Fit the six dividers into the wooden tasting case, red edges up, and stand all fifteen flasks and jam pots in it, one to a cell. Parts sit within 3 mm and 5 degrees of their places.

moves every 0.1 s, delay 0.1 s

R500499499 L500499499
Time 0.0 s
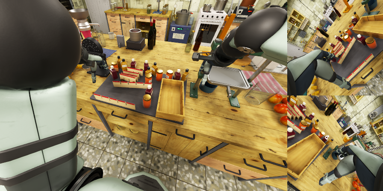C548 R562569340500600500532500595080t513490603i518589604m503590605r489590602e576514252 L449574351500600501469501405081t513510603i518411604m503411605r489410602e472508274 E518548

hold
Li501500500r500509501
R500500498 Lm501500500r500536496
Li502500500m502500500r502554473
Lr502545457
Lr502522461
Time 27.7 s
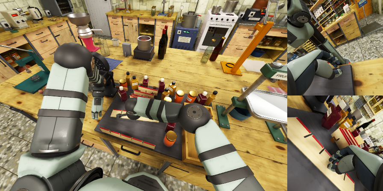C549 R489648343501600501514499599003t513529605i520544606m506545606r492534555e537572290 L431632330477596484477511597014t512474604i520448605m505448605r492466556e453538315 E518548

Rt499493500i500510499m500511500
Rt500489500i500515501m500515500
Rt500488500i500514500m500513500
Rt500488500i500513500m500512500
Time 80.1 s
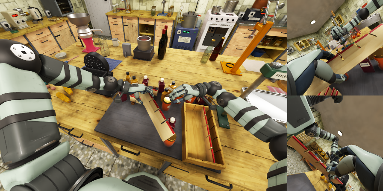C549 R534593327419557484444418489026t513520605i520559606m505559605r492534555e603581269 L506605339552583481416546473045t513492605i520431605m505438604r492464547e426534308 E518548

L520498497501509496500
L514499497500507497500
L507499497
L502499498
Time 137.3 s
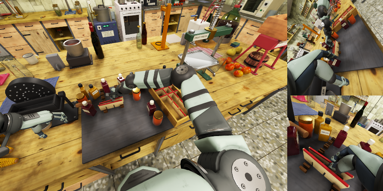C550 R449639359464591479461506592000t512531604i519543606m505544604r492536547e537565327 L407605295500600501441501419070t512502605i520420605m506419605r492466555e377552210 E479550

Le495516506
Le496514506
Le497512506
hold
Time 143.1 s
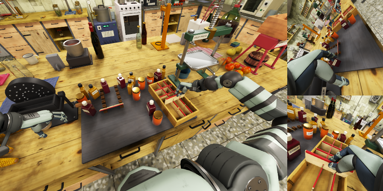C550 R551624355459590485471503596000t512532604i520543606m505546605r492536548e615578282 L407604296500600501441501419070t512502605i520420605m506419605r492466555e375559213 E479550

R500505499500500501500t503513496i499497499m500495498
R501509499r500500499
R501513499
R500515499
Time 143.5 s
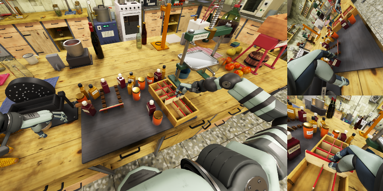C550 R551627355458590485471502596000t513532604i520543606m505546605r492536548e615579282 L407604296500600501441501419070t512502605i520420605m506419605r492466555e375559213 E479550

R500515499i499496498
R500514499
R500514499t502509497i499497499m500496498
R500512499t501503499i500499500m500499499
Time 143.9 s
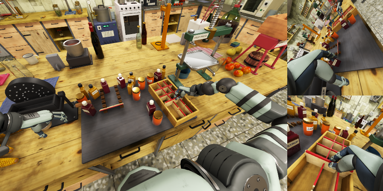C550 R551634355458590485471502596000t513532604i520543606m505546605r492536547e615579282 L407604296500600501441501419070t512502605i520420605m506419605r492466555e375559213 E479550

R500508499t500500499i500501500m500501500
Rt500499500
R500500499i500502500m500501500
Rm500502500
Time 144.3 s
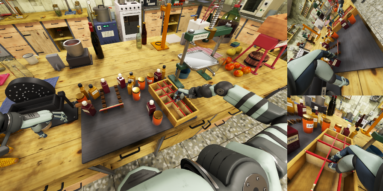C550 R551637356458590485471502596002t512530605i520543606m505547605r492536547e615579282 L407604296500600501441501419070t512502605i520420605m506419605r492466555e375559213 E479550

Rt500498500i500506501m500504500
Rt501494499i500511500m500506500r500499502
Rt501494499i501514498m500504500r500499504
Rt500497500i500510499r500498505
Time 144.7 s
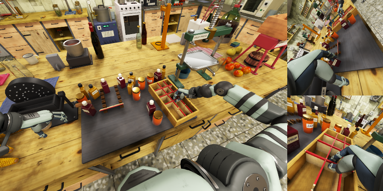C550 R551637356458590485471502596013t513526604i520550606m505552605r492535549e615579282 L407604296500600501441501419070t512502605i520420605m506419605r492466555e375559213 E479550

Rt500500501i500503499r500499505
Ri500498500r500499504
Rt500502500i500497500r500500503
R500492499
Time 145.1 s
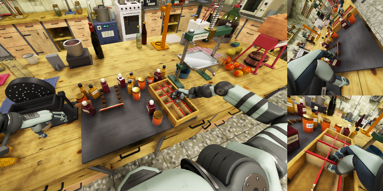C550 R551637356458590485471502596015t513525605i520554605m505552605r492534554e615579282 L407604296500600501441501419070t512502605i520420605m506419605r492466555e375559213 E479550

R499483499
R495474499
R488469498501500499500t500499500
R473472497502500497500
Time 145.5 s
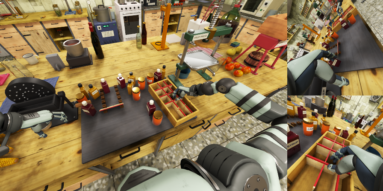C550 R549627355459590486471502596013t513527604i520553605m505552605r492534555e615578283 L407604296500600501441501419070t512502605i520420605m506419605r492466555e375559213 E479550

R459479496503500495500
R450485496503500494500
R448491496503500494500e475469537
R448496496504500495500
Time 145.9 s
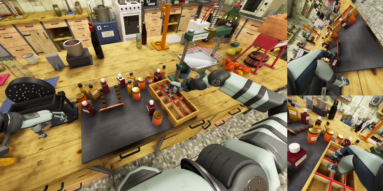C550 R532621355466593489471500596014t513526605i520553605m505552605r492534555e607566296 L407604296500600501441501419070t512502605i520420605m506419605r492466555e375559213 E479550

R447500495504500495500
R447501495504500495500
R448502496503501495500
R448503496503501495500
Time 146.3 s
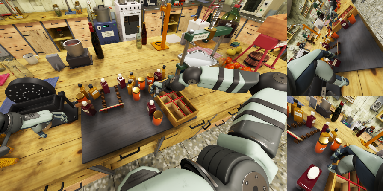C550 R509621354474596495471497596014t513526605i520553605m505552605r492534555e587554312 L407605296500600501441501419070t512502605i520420605m506419605r492466555e375559212 E479550

R448504496504500494500
R448505496504500494500e432488522
R448506495504500495500
R448507495504500495500
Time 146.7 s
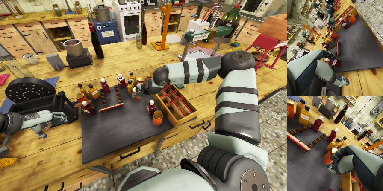C550 R487623353483598500472495596014t513526605i520553605m505552605r492534555e559547322 L407605296500600501441501419070t512502605i520420605m506419605r492466555e375559212 E479550

R449508496504500495500
R449509496504500495500
R450510496504500494500
R452510496503500495500e440515489
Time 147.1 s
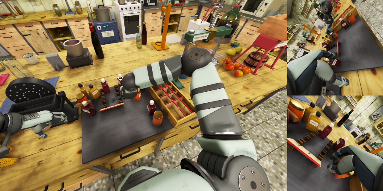C550 R464627352491599506472492595014t513526605i520553605m505552605r492534555e529548321 L407605295500600501441501419070t512502605i520420605m506419605r492466555e375559212 E479550

R456511496503500496500
R468510497503500497500
R480508498502500498500
R491504498501500499500
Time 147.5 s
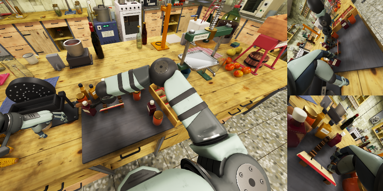C550 R447632352497599510471490595014t513526605i520553605m505552605r492534555e512554316 L407605296500600501441501419070t512502605i520420605m506419605r492466555e376559212 E479550

hold
hold
hold
hold
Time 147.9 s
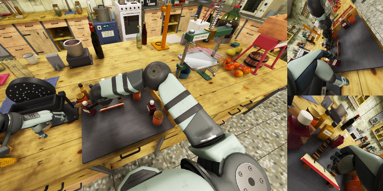C550 R445632351498599511471489595014t513526605i520553605m505552605r492534555e511554315 L407605296500600501441501419070t512502605i520420605m506419605r492466555e376559212 E479550

hold
hold
R503500500
hold
hold
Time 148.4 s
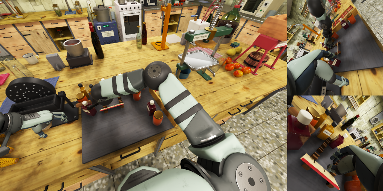C550 R446633352498599511471489595014t513526605i520553605m505552605r492534555e511554315 L407605296500600501441501419070t512502605i520420605m506419605r492466555e376559212 E479550

hold
R502500497502500501500t500497500i500503500m500504500
R503501495505499502500
R505502493507498504500t500497500i500503500
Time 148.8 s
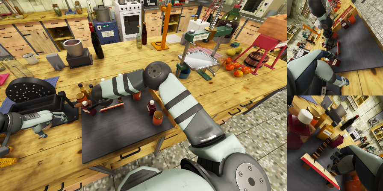C550 R446633351497599514471486595018t512524605i520555605m505555605r492534555e511554315 L407605296500600501441501419070t512502605i520420605m506419605r492466555e376559212 E479550

R506502491509498505500
R505502490509498505500
R504503490509497505500
R505503490510497505500
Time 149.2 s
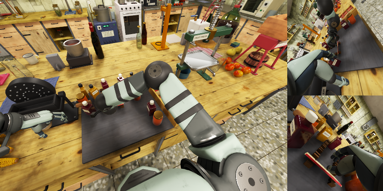C550 R447634348489596527469471590021t512522605i520556605m505556605r492534555e511555316 L407605296500600501441501419070t512502605i520420605m506419605r492466555e376559212 E479550

R505503491510498505500
R505504491509498504500
R506504490509498504500
R506503491510498505500
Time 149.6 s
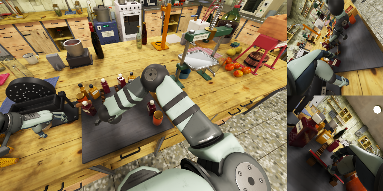C550 R449636344481590540468456584021t512522605i520556605m505556605r492534555e508557315 L407605296500600501441501419070t512502605i520420605m506419605r492466555e376559212 E479550

R505503491509498505500
R504503492507498504500
R504502494506499503500
hold
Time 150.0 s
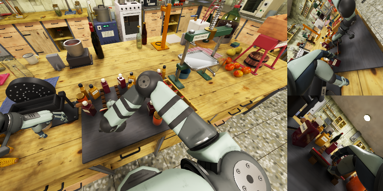C550 R450637342475583550469444577021t512522605i520556605m505556605r492534555e504563313 L407605296500600501441501419070t512502605i520420605m506419605r492466555e376559212 E479550

R501500498
hold
hold
R500503502
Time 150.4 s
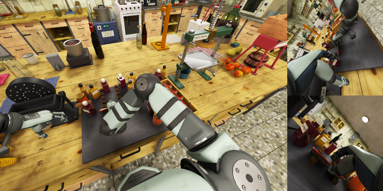C550 R450637341475583550469444577021t512522605i520556605m505556605r492534555e503563313 L407605296500600501441501419070t512502605i520420605m506419605r492466555e376559212 E479550

R499506506
R498508508
R498508507
R498508507
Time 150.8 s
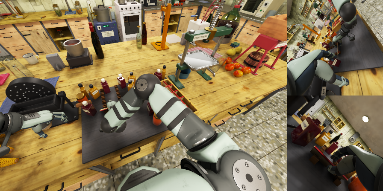C550 R449641344475583550469444577021t512522605i520556605m505556605r492534555e503565313 L407605296500600501441501419070t512502605i520420605m506419605r492466555e376559212 E479550

R498507506t500503500i500498500m500499500
R499505504t500506500i500495500m500495500
R500503502i500495500
R501501501t500505500i500495500m500495500
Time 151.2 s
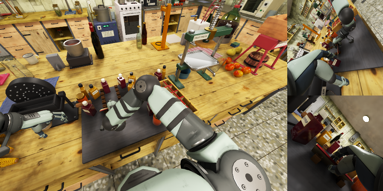C550 R447643347475583550469444577013t512527605i520552605m505553605r492534555e503565313 L407605296500600501441501419070t512502605i520420605m506419605r492466555e376559212 E479550

Rt500505500i500495500m500495500
Rt500505500i500495500m500495500
Rt500505500i500494500m500495500
Rt500505500i500494500m500495500
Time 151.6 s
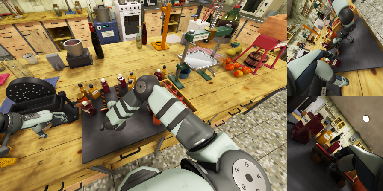C550 R448643347475583550469444577003t513532605i520547606m505547605r492534555e503565313 L407605296500600501441501419070t512502605i520420605m506419605r492466555e376559212 E479550

Rt500501500i500499500m500495500
Rt500505498i499497498m500499499
Rt501509496i498495497m499497497r500500498
Rt501513495i498494497m499496497
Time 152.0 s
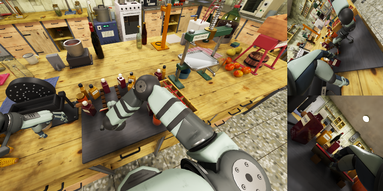C550 R448643347475583550469444577000t513533604i520546605m505546605r492534554e503565313 L407605296500600501441501419070t512502605i520420605m506419605r492466555e376559212 E479550

Rr500500497
Rt501511496i499494498
Rr500500498
Rr500500498
hold
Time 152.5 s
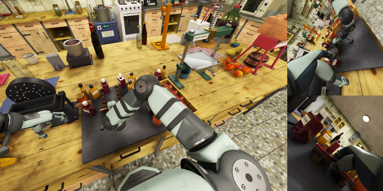C550 R448643347475583550469444577000t512533604i520546606m505546605r492534551e503565313 L407605296500600501441501419070t512502605i520420605m506419605r492466555e376559212 E479550

R502498499t501510497r500500498
R502494499t501509497i499495498r500500498
R501489499t501508497m500496498
R501488500498500499500t501507497m500497498r500501498
R501489500495500498500t501507498
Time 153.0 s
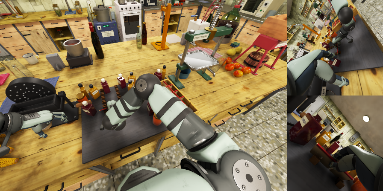C550 R448640347475583549469445577000t512533604i520545605m505546605r492534548e504562313 L407605296500600501441501419070t512502605i520420605m506419605r492466555e376559212 E479550

R501488500493499497500i499496499
R501487500491499496500t501506498m500497499r500501500
R501487500490500496500
R501487500491500496500
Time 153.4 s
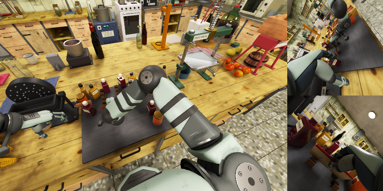C550 R448635347480590538466457584000t512533604i520545606m505547605r492535548e509553314 L407605296500600501441501419070t512502605i520420605m506419605r492466555e376559212 E479550

R501489500493499497500
R501492500495499498500
R501495499497500499500
hold
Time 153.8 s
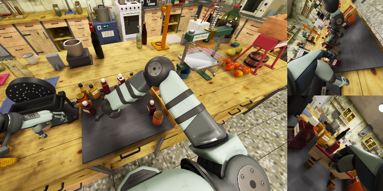C550 R447632347482594530464465586000t512533604i520545606m506547605r492536548e512549314 L407605296500600501441501419070t512502605i520420605m506419605r492466555e376559212 E479550

R501499500500500500500
hold
hold
R504491499500498500500
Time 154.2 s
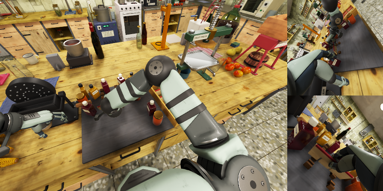C550 R447632347483594530464466587000t512533604i520545606m506547605r492536548e512549314 L407605296500600501441501419070t512502605i520420605m506419605r492466555e376559212 E479550

R507482499500496499500
R513476499501491499500
R519475499501486498500
R523477499501483498500
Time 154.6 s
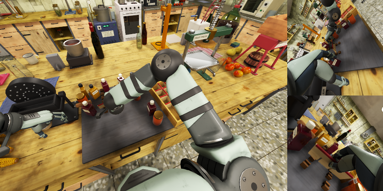C550 R452623347481594528452466581000t512533604i520545606m506547605r492536548e524540315 L407605296500600501441501419070t512502605i520420605m506419605r492466555e376559212 E479550

R525481499501482498500
R525484499501482497500
R524486498501481497500
R523488498501481497500e550502502
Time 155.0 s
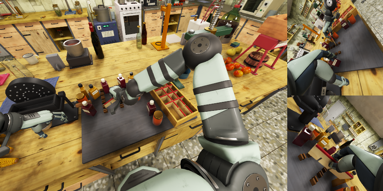C550 R461617346478594524433467567000t512533604i520545606m506547605r492536548e545534316 L407605296500600501441501419070t512502605i520420605m506419605r492466555e375559212 E479550

R524489499501481497500
R524489499501481498500
R524490499501482498500
R524491499501482497500
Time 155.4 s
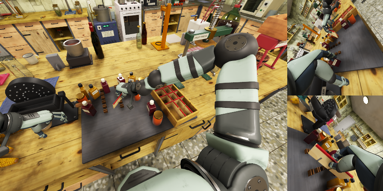C550 R472612345475595518414470541000t512533604i520545606m506547605r492536548e564536315 L407605295500600501441501419070t512502605i520420605m506419605r492466555e375559212 E479550

R524492499501481497500
R524493499501481497500
R524494499501482497500
R524494499501482497500
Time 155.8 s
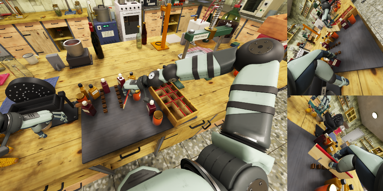C550 R481609345475596513405473518000t512533604i520545606m506547605r492536548e576537311 L407605296500600501441501419070t512502605i520420605m506419605r492466555e375559212 E479550

R524494499501482497500t502506498r500500501
R524494499501482497500
R523494498501482497500
R523495498501482497500
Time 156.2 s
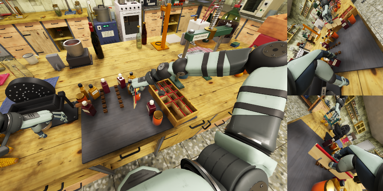C550 R491607345476597508403477491000t513533604i520545606m506547605r492536549e581537309 L407605296500600501441501419070t512502605i520420605m506419605r492466555e375559212 E479550

R523496498501481497500
R523496499501481497500
R523496499501482497500
R523496498501482497500
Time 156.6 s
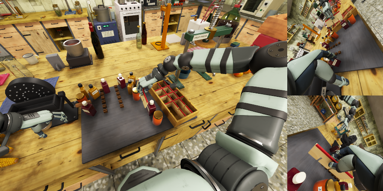C550 R501605344479598503409481464000t513533604i520545606m506547605r492536549e581536307 L407605296500600501441501419070t512502605i520420605m506419605r492466555e375559212 E479550

R523497498501482497500
R523497498501482497500
R523498498501482496500
R523498498501482496500
